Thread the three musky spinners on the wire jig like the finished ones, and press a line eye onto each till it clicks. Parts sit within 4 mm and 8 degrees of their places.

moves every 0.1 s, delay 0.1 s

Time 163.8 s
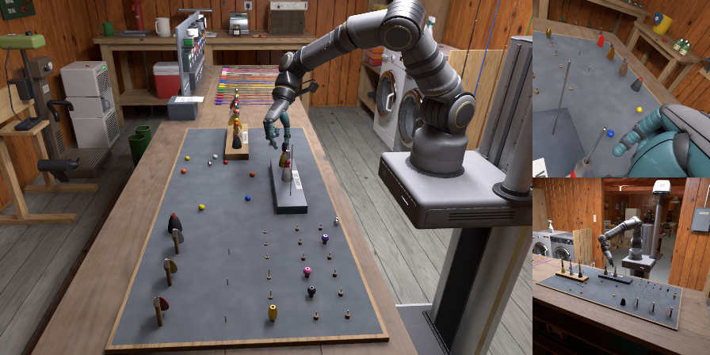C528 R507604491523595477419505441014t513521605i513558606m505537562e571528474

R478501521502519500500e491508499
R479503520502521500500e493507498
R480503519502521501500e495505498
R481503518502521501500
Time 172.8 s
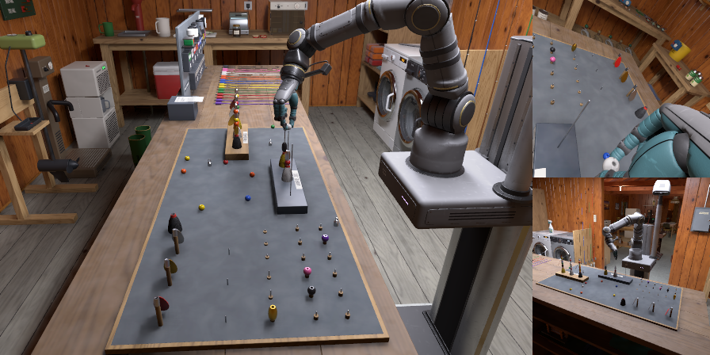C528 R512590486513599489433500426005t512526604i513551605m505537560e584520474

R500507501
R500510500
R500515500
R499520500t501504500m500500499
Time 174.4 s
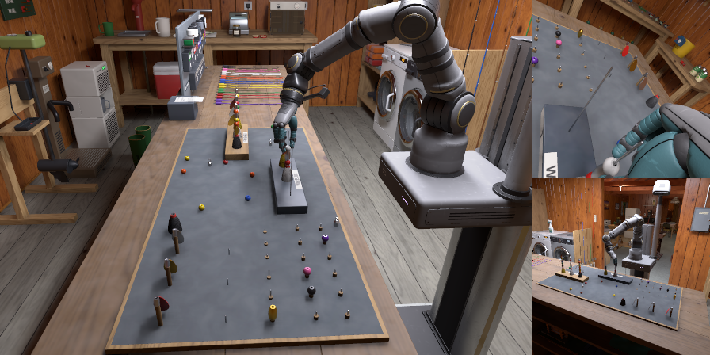C528 R512605486513599489433500426013t512521604i513557605m505537561e578523473

R499492502e500501498
R498484504
R498477509
R498473516
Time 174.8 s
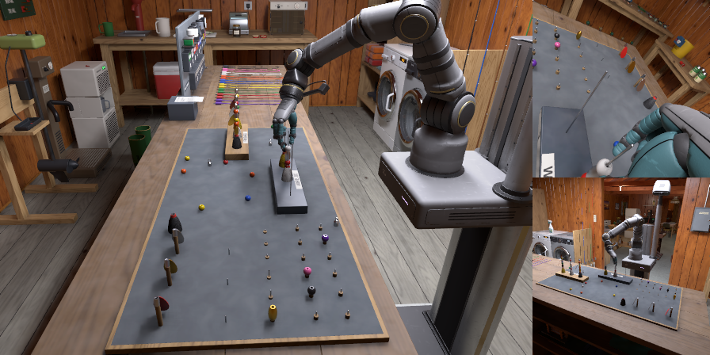C528 R512603487513599489433500426013t512521604i513558606m505537562e578523472

R500471528499503500500
R501470538498507500500
R501472548496513500500
R500477554495518500500e491503516
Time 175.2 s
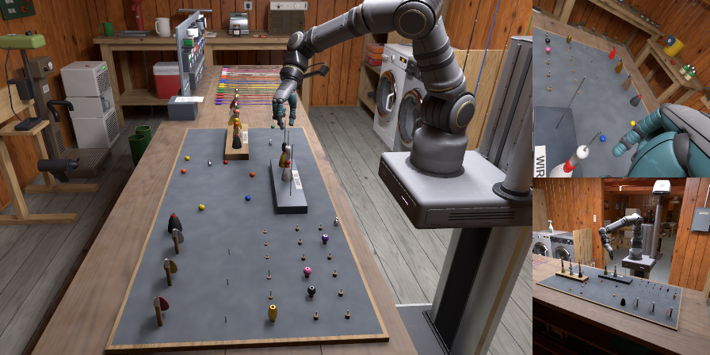C528 R512591497512598487429499429013t512521604i513558606m505537562e579522476

R500486556494520500500e487507517
R500494554494521500500e485509518
R500502552494521500500e485510519
R499508549494522500500e485511519
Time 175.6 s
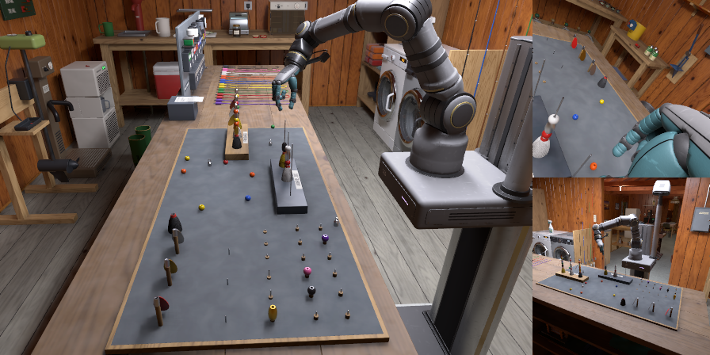C528 R512586517507597477414495450013t512521604i513558606m505537562e576524482

R499512547494522500500e485511519
R500514546494522500500e486512520
R500516545494522501500e487513520
R500517543495522501500
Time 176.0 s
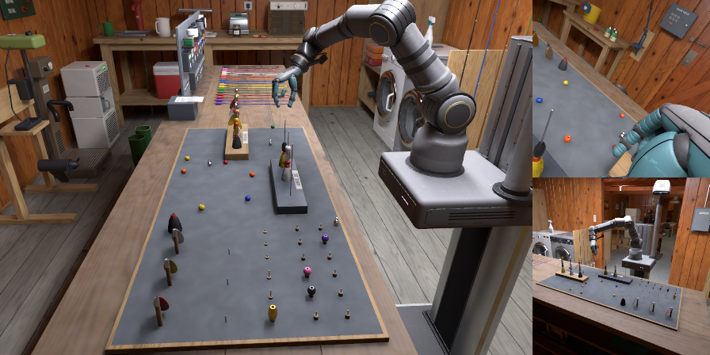C528 R512590534500595468403492476013t512521604i513558606m505537562e570528490

R500518542495522500500
R500518541494522500500
R500519541494521500500
R500519541495521501500
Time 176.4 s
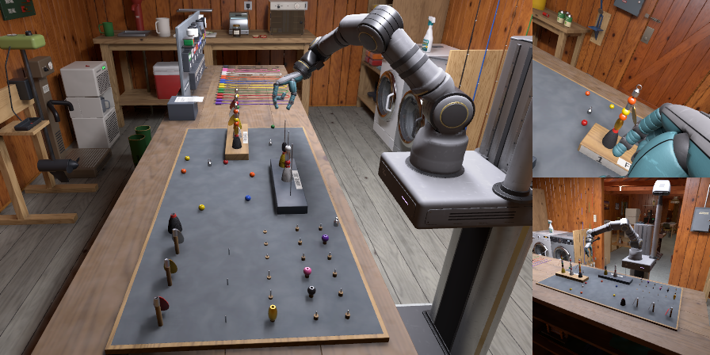C528 R511597549490592462401491504013t512521604i513558606m505537562e566533497

R500520540495522500500
R501520540495522500500e492517518
R501520540494522500500e492519518
R500520542494522501500
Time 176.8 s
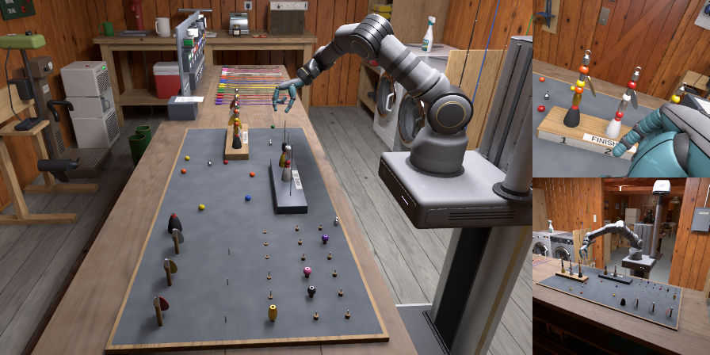C528 R511604564479589460405492531013t512521604i513558606m505537562e564539505

R500521542494522501500
R500521543495522500500
R499521545495522500500
R499521546495522500500
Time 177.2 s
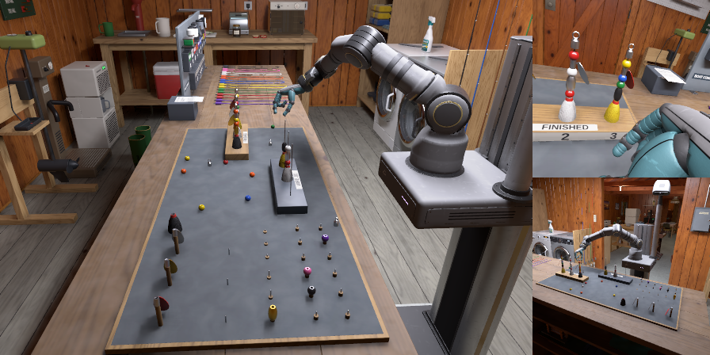C528 R511612580468586460417495556013t512521604i513558606m505537562e562546513

R499523548495521501500
R499523548495520501500e503532526
R498522544497514500500
R497520537498508500500
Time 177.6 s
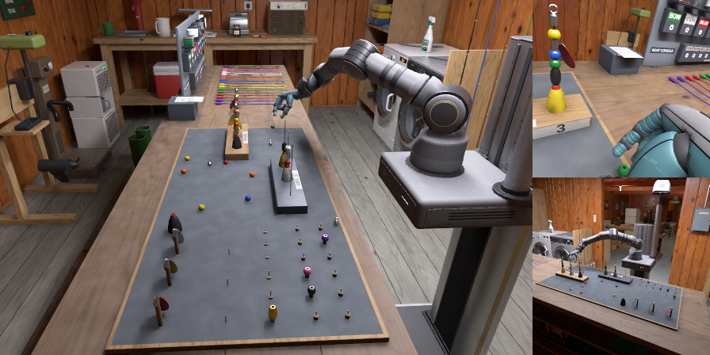C528 R510619595459583463432499574013t512521604i513558606m505537562e563556522

R496516526
R497512517
R498507508
R499503503
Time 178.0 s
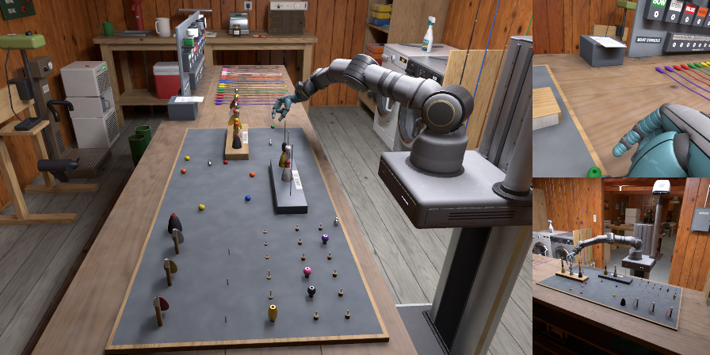C528 R509626607456583464438501578013t512521604i513558606m505537562e567567531

hold
hold
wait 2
R497505497
R494511495
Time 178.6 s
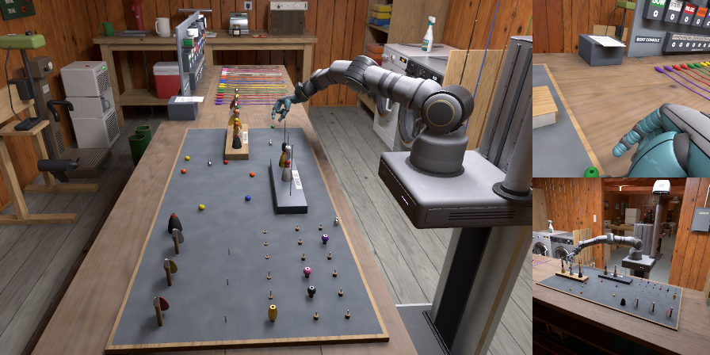C528 R509626607456583465438500578013t512521604i513558606m505537562e567568532

R492514493
R493513493
R494510495
R496508496t500502500i499497500
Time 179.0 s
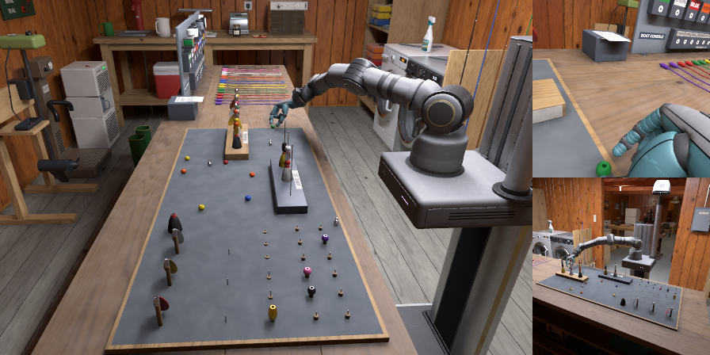C528 R507631605456583465438500578013t512521604i513558606m505537562e566569531

R497505498t500504500i500495500
R498503498i500494500
Rt500504501i500494500m500500501
Rt500503500i500494500
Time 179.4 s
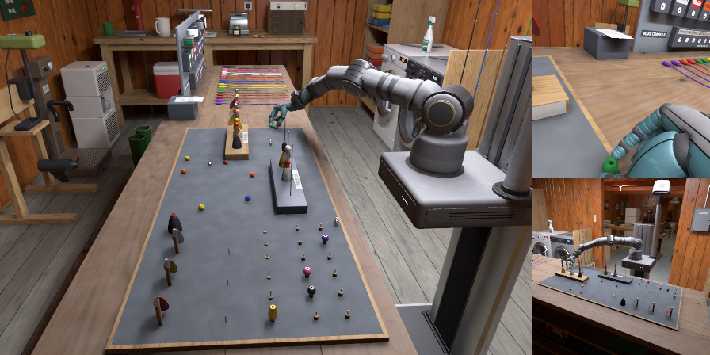C528 R506633604456583465438500578008t513524604i513553606m505537562e566570531

Rt500504500i501494500
Rt500502500
Rt500503499i501496498m500500499
Ri500497498m500500498
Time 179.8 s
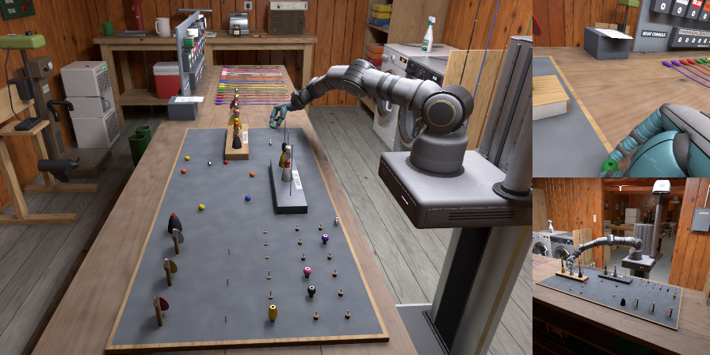C528 R506633604456583465438500578005t513525605i513549606m505537563e566570530

R500496498m500500497
R500491496
R500484490
R500478482501499500500
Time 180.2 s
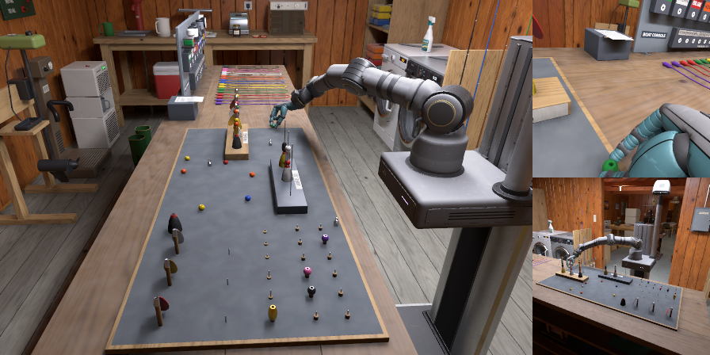C528 R506632604456583465438500578005t513525605i513549605m505537560e565569530

R501473472500496500500e488471475
R502470463500492500500
R502468456500488500500
R502466451500485500500
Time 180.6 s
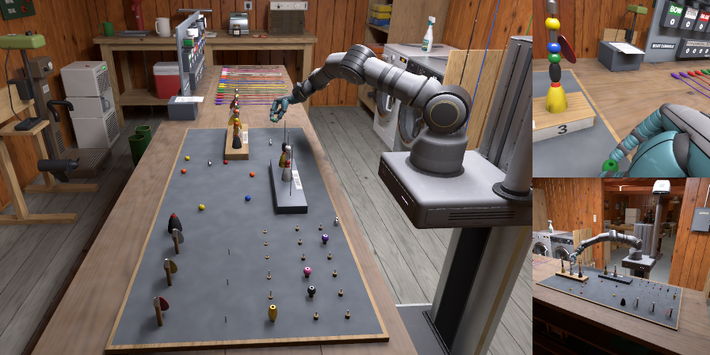C528 R506621593458583463433500574005t513525604i513549605m505537560e561559522

R502466448499482499500
R502467447499480499500
R502470448499479499500e504475476
R502472449500478500500e504478477
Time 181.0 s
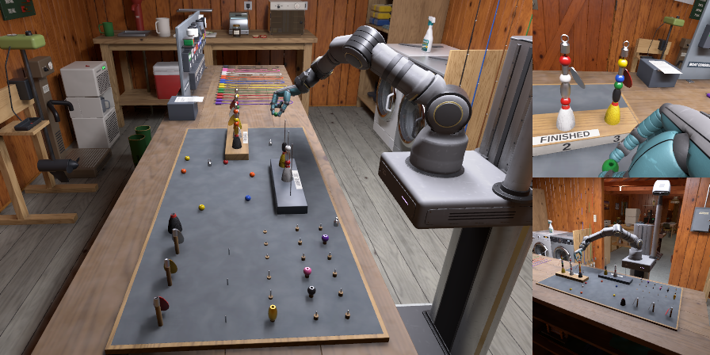C528 R507609574467583455419500558005t513525604i513549605m505537560e561546512

R502474451500478500500
R502476451499478500500
R501478452499478499500
R501479451499478499500
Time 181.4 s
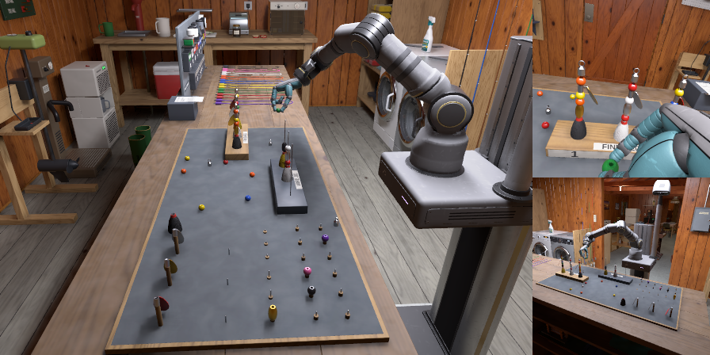C528 R508600555480583448406500535005t513525604i513549605m505537560e563538503

R501480450500478499500e508485480
R502480447500478500500e509486478
R502481444500479500500e511485476
R502482443499480500500e514484476
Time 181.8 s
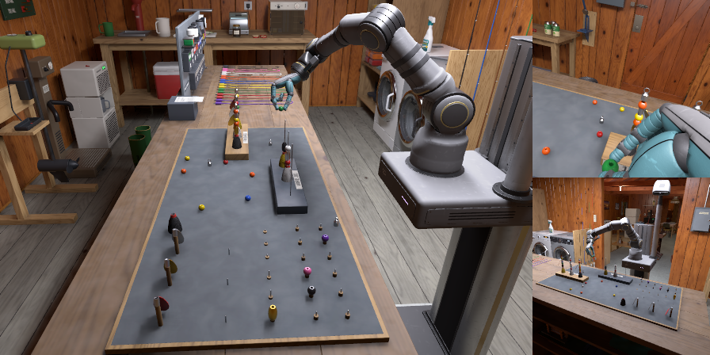C528 R509593537496583445400500508005t513525604i513549605m505537560e567532496

R502485445499483500500e515484478
R502489449499486500500
R502494456500491499500
R502499465
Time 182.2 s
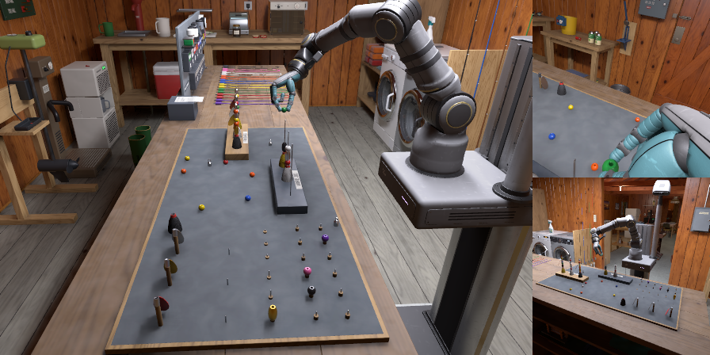C528 R511588517507583445401500488005t513525604i513549605m505537560e572526487

R501503478
R500506489
hold
hold
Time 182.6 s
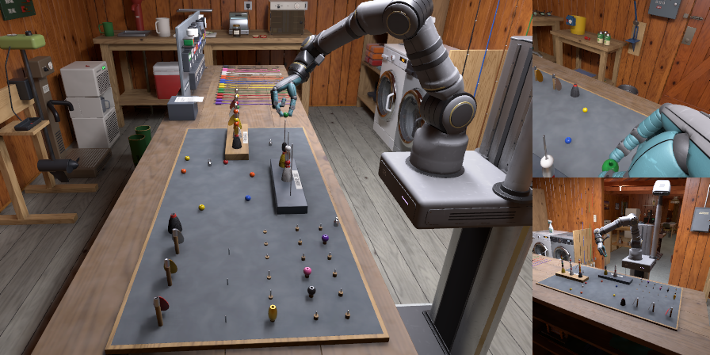C528 R511589509509583445401501486005t513525604i513549605m505537560e577523484

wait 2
R499501500
R499502500
R500503501t501504499
R500505501
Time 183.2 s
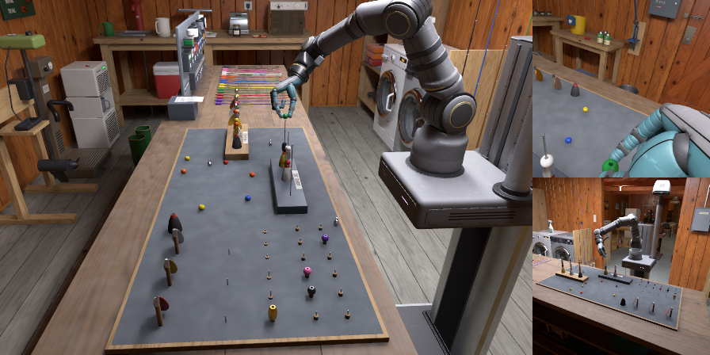C528 R511590509509583445401501486005t513525604i513549605m505537560e576523483

R500508500
R500512500
R500519500
R500525501
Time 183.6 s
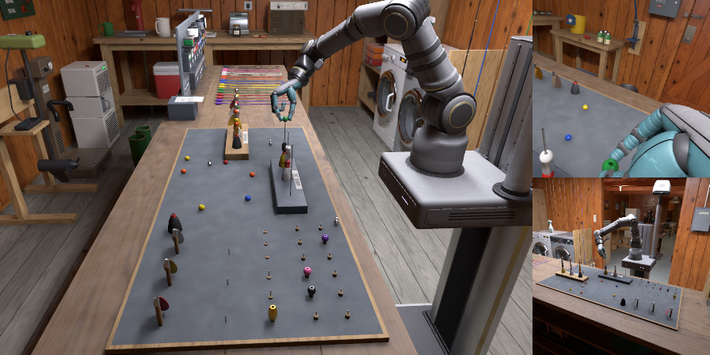C528 R511593509509583445401501486005t513526604i513550605m505537560e575524484

R499529501e484512500
R499530500t500502500i500498500
R500526500t500501500i500499500
R500519500t500499500i500501500
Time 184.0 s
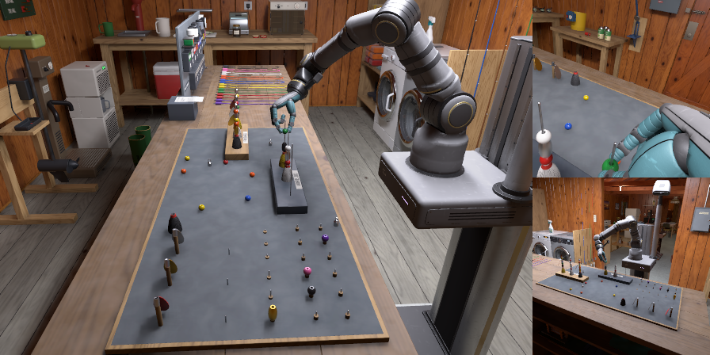C528 R511603509509583445401501486005t513526604i513550605m505537560e570528484

R500511500t500499500
R500506501t500498500i500502500
Rt500497500i499503500
Rt500495500i499506500
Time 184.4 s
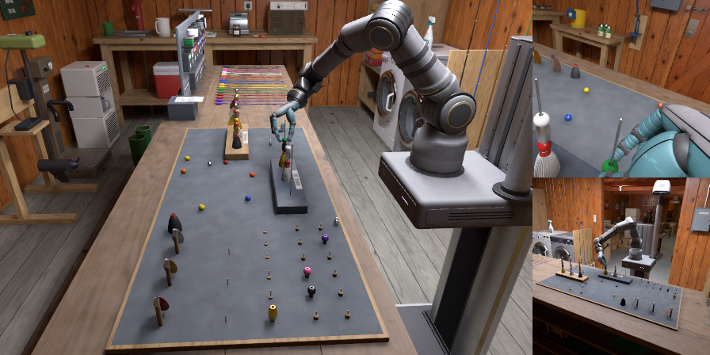C528 R511608509509583445401501486007t513524605i513551605m505537560e568530485

Rt500497500i500506500m500500501
Rt500499500m500500502
hold
R500499500
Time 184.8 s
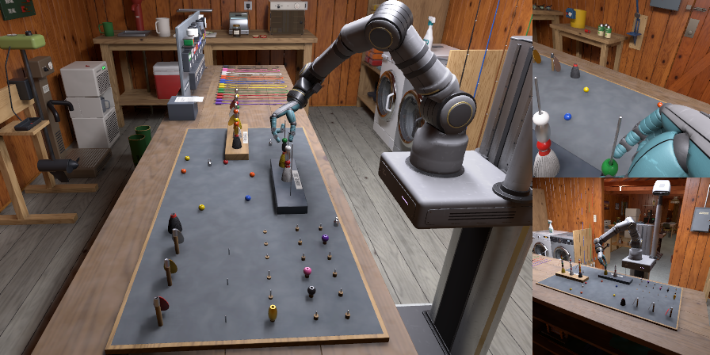C528 R511608509509583445401501486013t513521605i513557606m505537560e567530485

R499494503m500500501
R498489507
R495487509
R491489507
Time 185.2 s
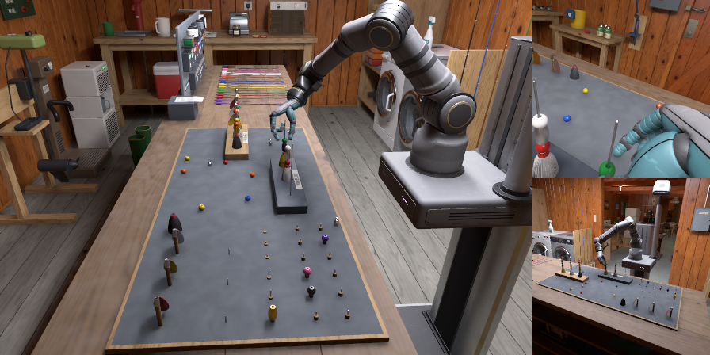C528 R511606510509583445401501486013t513521605i513558606m505537562e568529485

R486494501500497501500
R483498496501495502500
R482501492502492502500
R482503489503491502500
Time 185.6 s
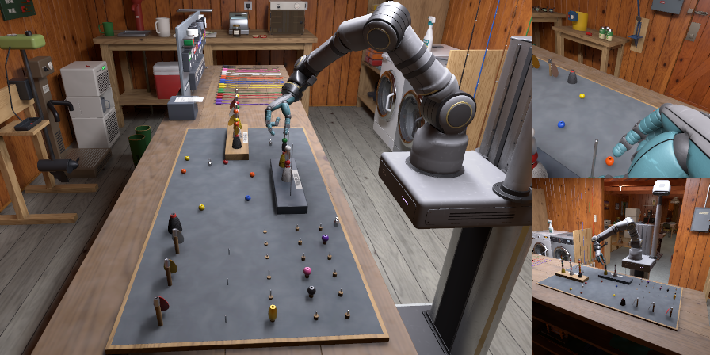C528 R506604511510583445402500483014t513521605i513558606m505537562e566531486

R481505484503488502500
R481506480504485503500
R481508476505483503500e487515493
R482509473505482504500
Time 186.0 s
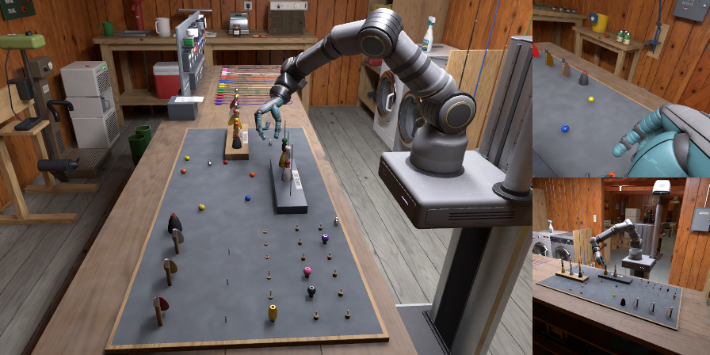C528 R500605506515586451405498468014t513521605i513558606m505537562e563535486

R483510471505481504500
R484511471505480504500
R485512470505480504500
R486514469505480504500
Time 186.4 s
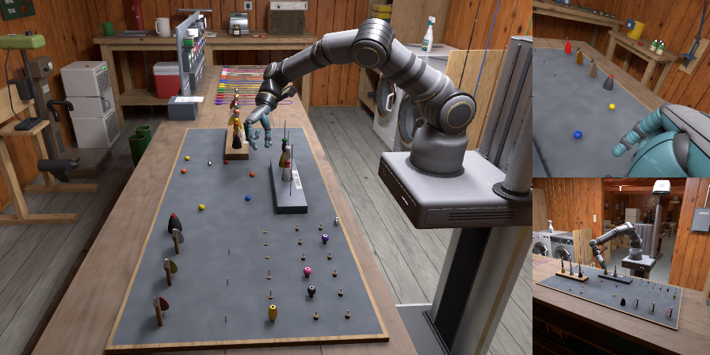C528 R494609496522590461416497447013t513521605i513558606m505537562e559540483

R486515468505481504500
R487516467506481504500
R487518466505482504500
R488519465505483503500e491521488
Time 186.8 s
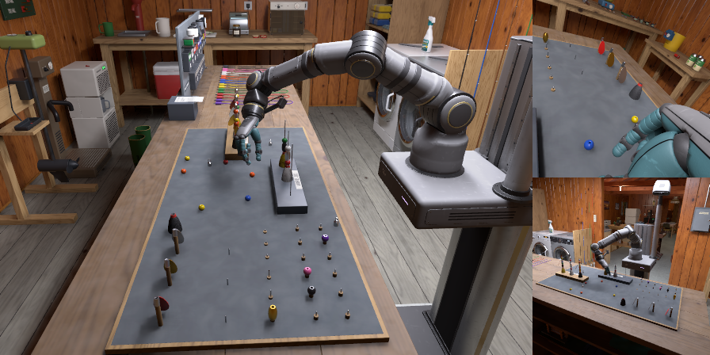C528 R488615485526593473432498427013t513521605i513558606m505537562e555546480

R489519469503487503500e492521488
R491517472502491502500
R493514480501495501500
R496511486
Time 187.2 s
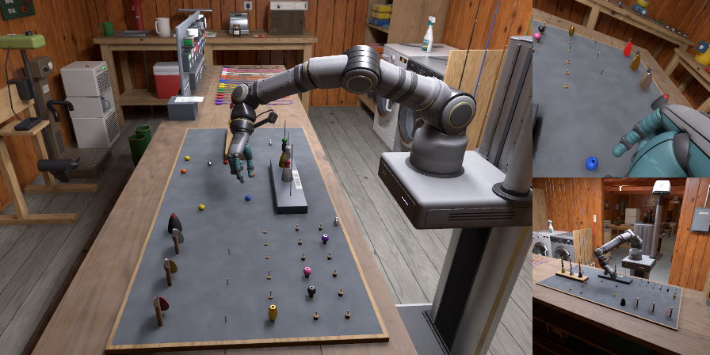C528 R484622473526595483446500416013t513521605i513558606m505537562e552553476

R498506493
hold
hold
hold
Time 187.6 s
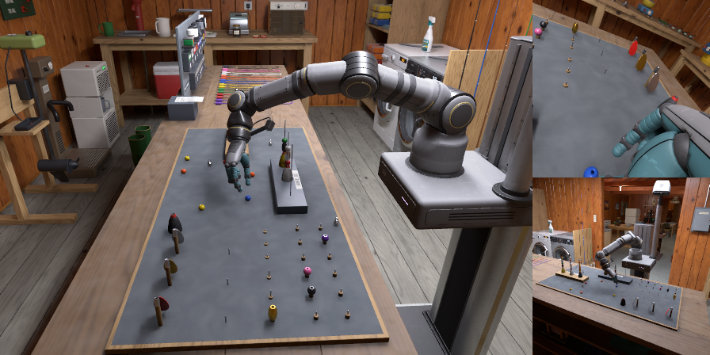C528 R483625469527595484448500415013t513521605i513558606m505537562e551556475

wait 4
R503506500
R505512499
R506516498
R505515499
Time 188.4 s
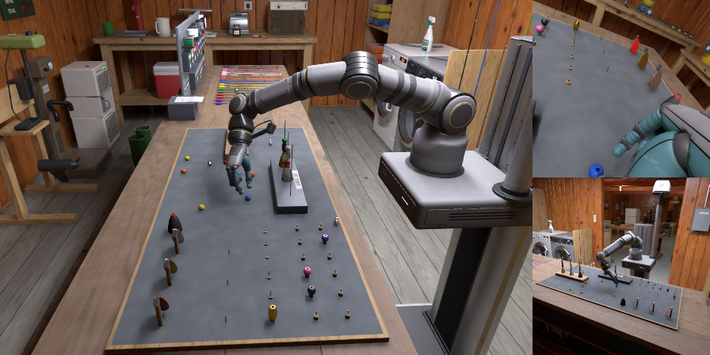C528 R484627469527595484447500415013t513521605i513558606m505537562e551556475

R504512499
R503509499t500504500i500497500
R502506499t500506500i500494500
R501504500
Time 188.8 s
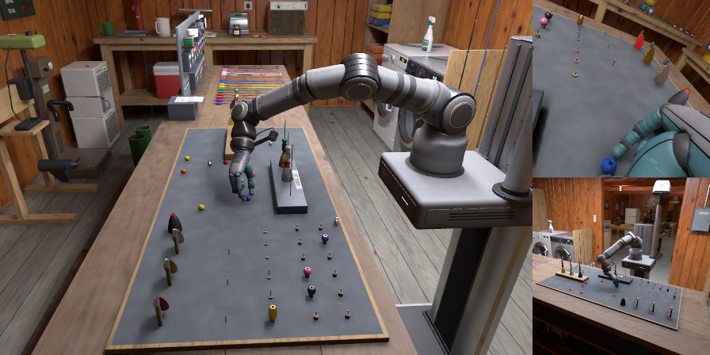C528 R486632469526595484448500415011t513522605i513556606m505537562e551557474

Rt500505500i500494500
Rt500505500i501494500
Rt500505500
Rt500503499i501496499
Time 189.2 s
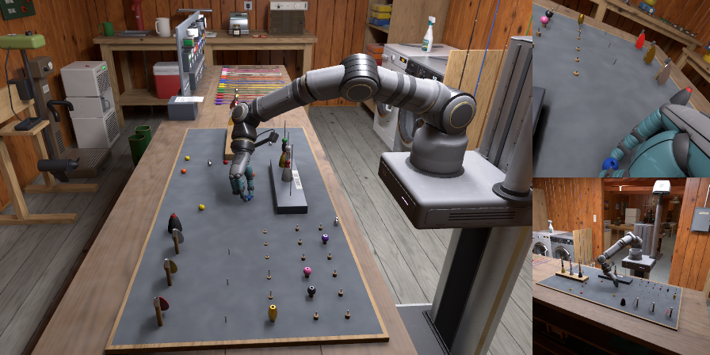C528 R486632469526595484447500415005t513527605i513551606m505537562e551557474

Ri500497498m500500498
R500500500
R500495501
R500490503
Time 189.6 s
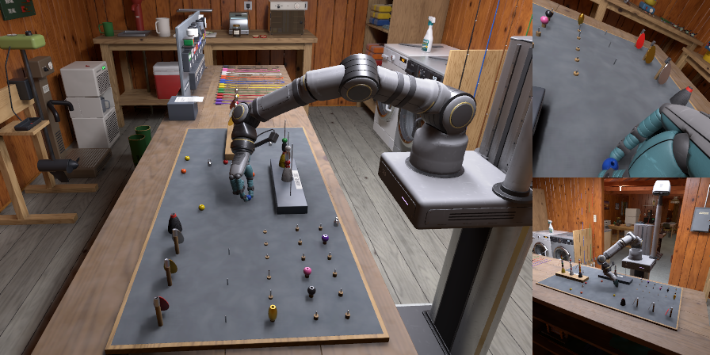C528 R486633468527595484447500415005t513526605i513551605m505537561e551557474

R502482508500501500500
R504475513500502500500
R508468520500505500500
R512463526500508500500e513472501
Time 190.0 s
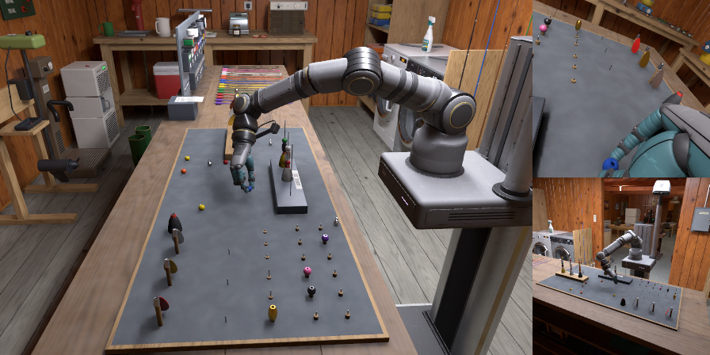C528 R487626471526595483446500416005t513526605i513551605m505537560e552553475

R517458532500511500500e518466501
R521455534500514500500e522464501
R525455536500516500500
R527457538500518500500
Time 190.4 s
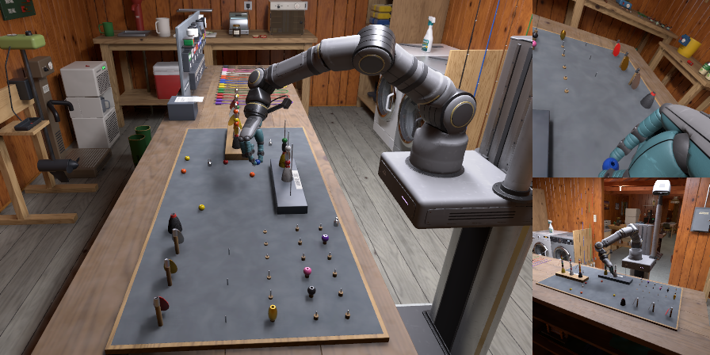C528 R493611483523595480434500425005t513526605i513551605m505537560e558542475

R528459539500518499500
R528461540500518499500
R526466539500516499500
R524472535500514500500
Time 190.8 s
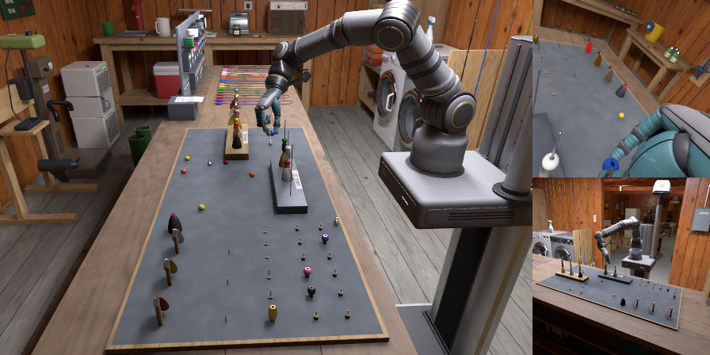C528 R503596497518595475418500442005t513526605i513551605m505537560e569529477

R521479530500510500500e515488506
R517486525500506500500
R511495517
R506502510500501499500
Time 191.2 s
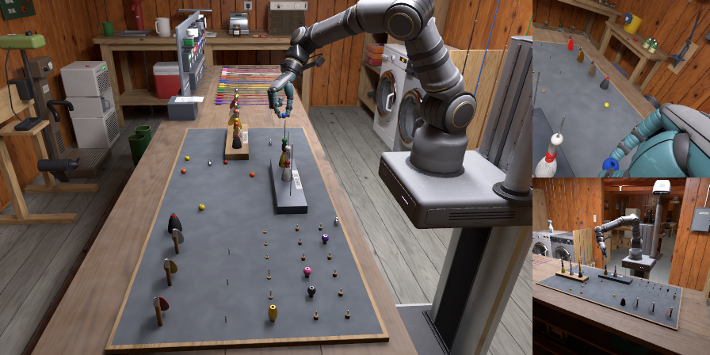C528 R510589507514595473412499452005t513526605i513551605m505537560e576523480

R502504503
hold
hold
hold
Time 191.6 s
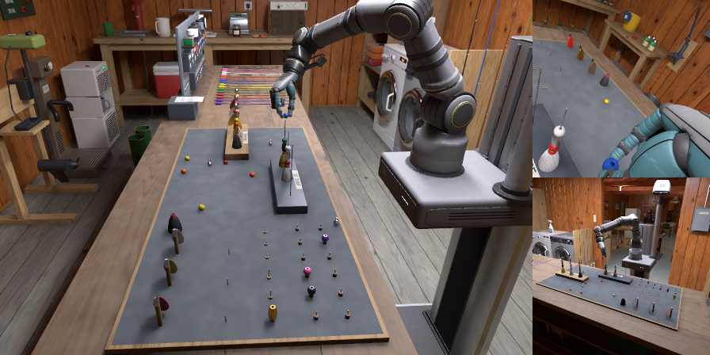C528 R511590509515595473412500453005t513526605i513551605m505537560e576523481

hold
hold
hold
R499500500
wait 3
R500501500
R500502501
R499504501
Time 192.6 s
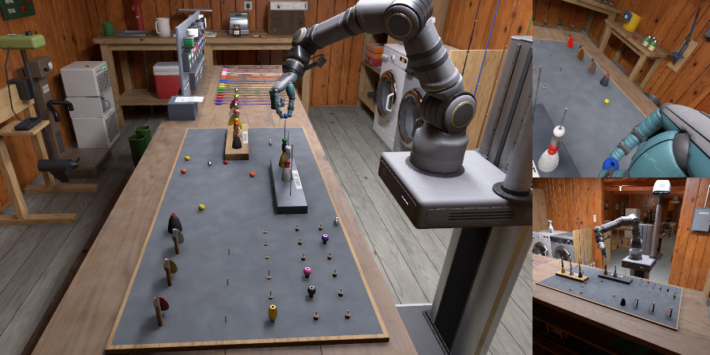C528 R511590508515595473412500453005t513526605i513551605m505537560e576523481

R499505501
R499507500
R500509500
R500515500
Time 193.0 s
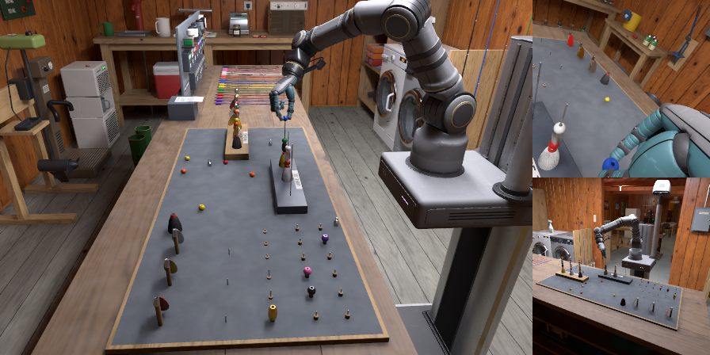C528 R511592509515595473412500453005t513526605i513551605m505537560e575524481

R500520500
R500523500
R500523500i500498500m500500499
R500520501t500501500i500499500
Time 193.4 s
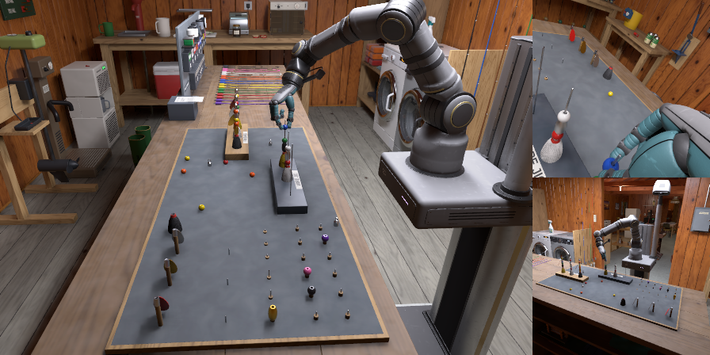C528 R511599508515595473412500453005t513526605i513551605m505537560e573526481

R500515501t500499500i500501500m500500501
R500509500t500498500m500500501
R500505500t500498500i500502500
Rt500497500i500503500
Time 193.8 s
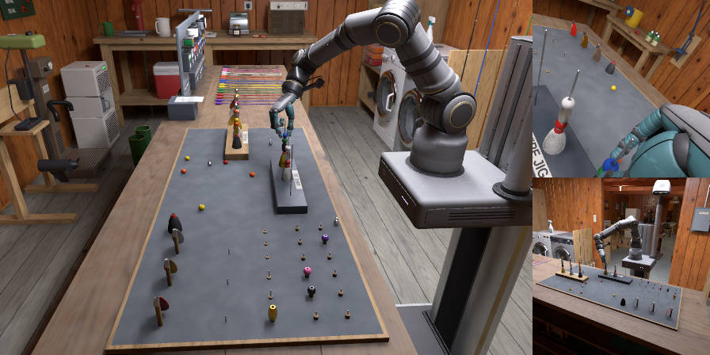C528 R511604508515595473412500453007t513525605i513552605m506537561e570527482

Rt500495500i500505500
Rt500496500m500500501
Rt500498500
Ri500502500
